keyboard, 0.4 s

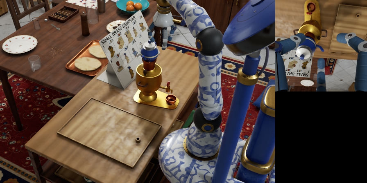R 111 797 1263, 0 100 1, -80 1 -59, 69, tips 0 -43 147, 37 21 147, -37 22 147. Base. Camera 1209, 0 65 76, 100 0 0

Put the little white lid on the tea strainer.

> d1 s1
